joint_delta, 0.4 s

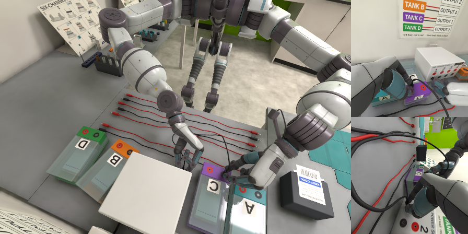R joints 126 27 -105 88 41 -22 -10, 946 77 41, 82 0 -57, 0 100 0, 0, tips 20 44 153, 25 71 155, 9 56 78. L joints 115 52 -77 84 91 -46 39, 923 228 100, -2 -58 -82, -100 1 1, 0, tips 22 -45 153, 25 -72 155, 9 -56 79. Torso joints 292. Base. Camera 1173 101 632, -60 -17 -78, -33 94 4

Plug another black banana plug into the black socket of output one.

R492502506504489497503501t500498500i500502500m500500500 L499500501503493506503501t500503500i500498500m500500500 B500500500
